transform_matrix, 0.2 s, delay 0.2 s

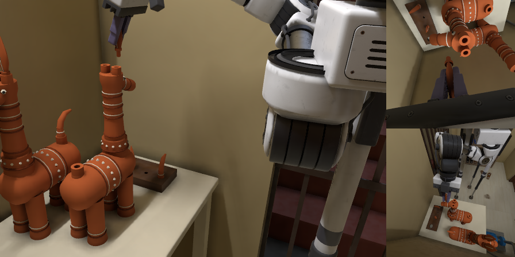R 667 -300 483, 38 -8 -92, 21 98 0, 11. Base. Camera 313 465 630, 18 -89 -42, -98 -21 5
matrix: -0.900 0.211 0.381 0.667 0.194 0.978 -0.082 -0.300 -0.390 0.000 -0.921 0.483; gripper: 0.011
base: 0.000 0.000 0.000

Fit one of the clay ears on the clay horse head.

matrix: -0.900 0.209 0.382 0.685 0.193 0.978 -0.080 -0.262 -0.390 0.001 -0.921 0.481; gripper: 0.006
